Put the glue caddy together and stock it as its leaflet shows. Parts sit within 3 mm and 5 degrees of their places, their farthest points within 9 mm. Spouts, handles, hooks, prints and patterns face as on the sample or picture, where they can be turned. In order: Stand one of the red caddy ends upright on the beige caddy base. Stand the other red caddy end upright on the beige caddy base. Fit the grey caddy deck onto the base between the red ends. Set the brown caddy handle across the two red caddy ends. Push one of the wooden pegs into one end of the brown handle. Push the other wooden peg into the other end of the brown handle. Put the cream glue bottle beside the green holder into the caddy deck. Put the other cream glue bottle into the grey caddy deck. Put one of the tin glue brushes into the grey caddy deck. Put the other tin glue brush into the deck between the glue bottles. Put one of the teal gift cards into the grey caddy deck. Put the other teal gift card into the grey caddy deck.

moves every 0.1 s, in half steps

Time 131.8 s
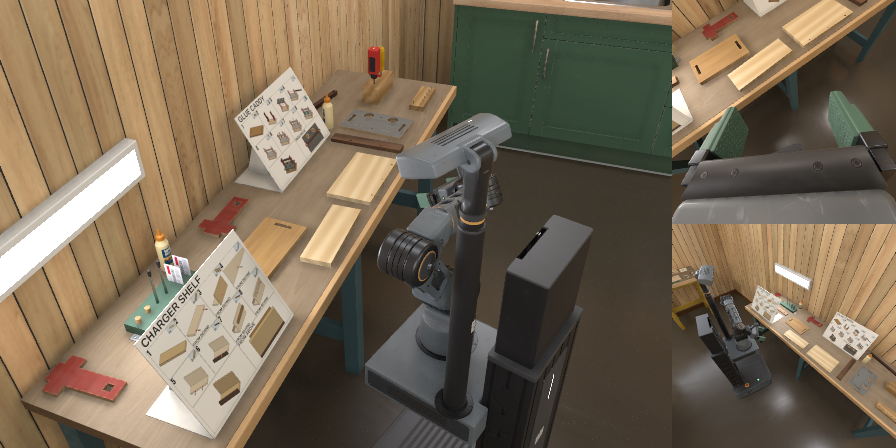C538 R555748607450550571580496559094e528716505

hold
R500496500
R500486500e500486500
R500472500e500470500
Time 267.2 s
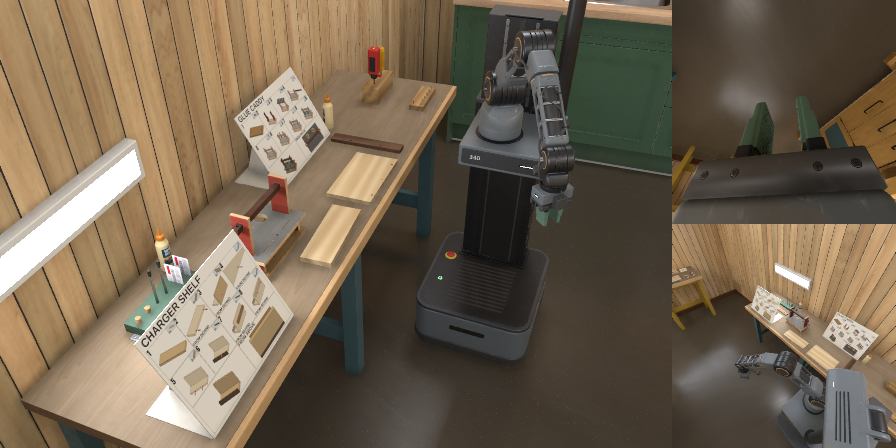C538 R639780612502600498593499536030e630686685

R498500500 B492499539
B493499532
R498500500 B495499526
B496499519
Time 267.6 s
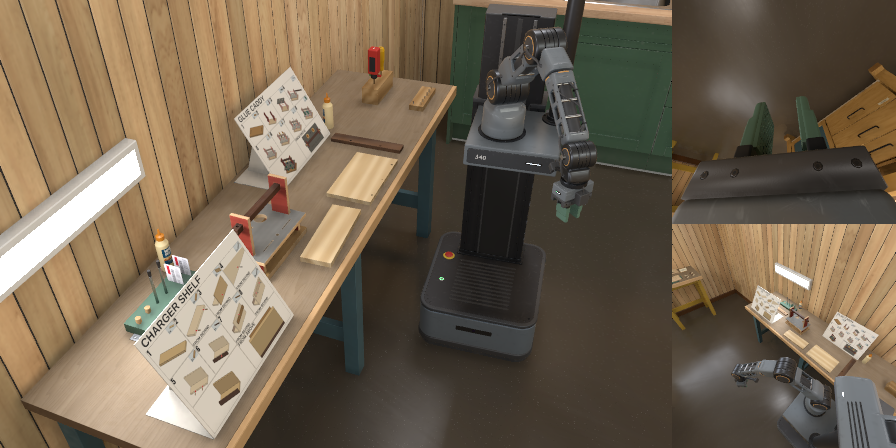C538 R652780616502600498590499544030e638686688

R498500500 B497499513
R498500499 B499499507
B502499501
B507499498
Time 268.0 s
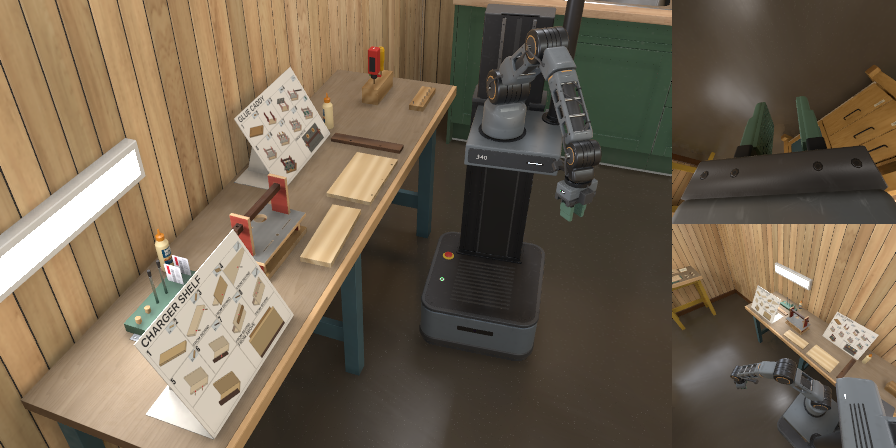C538 R653780616502600498589499545030e639686689

B513499495
B519499494
B524499494
B530499494
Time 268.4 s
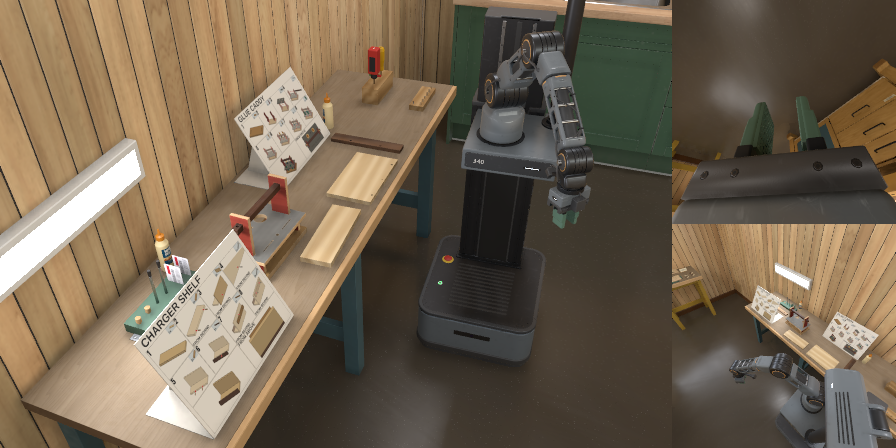C538 R645780608502600498591499542030e635686682

B535499492
B540499490
B545499488
B550500486
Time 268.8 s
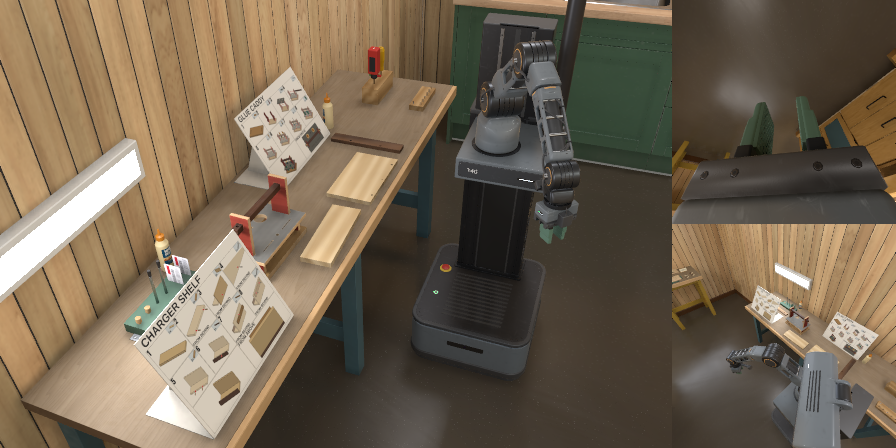C538 R632780591502600498593499537030e626686666

B554500484
B558500480
R498500500 B562499477
B565499475
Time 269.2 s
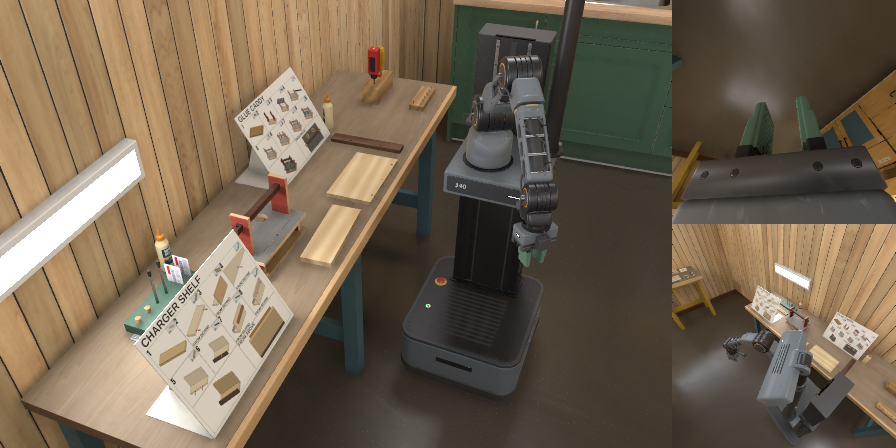C538 R612780568502600498595499531030e611686644

B568499474
B570499472
R498500500 B572499470
B574499469
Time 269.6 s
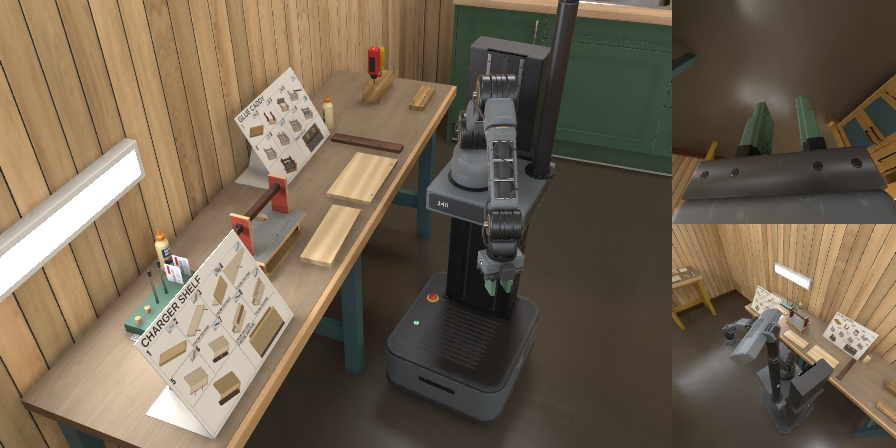C538 R585780542502600498597499522030e592686619

B576499468
B576498466
B576498465
B576498467
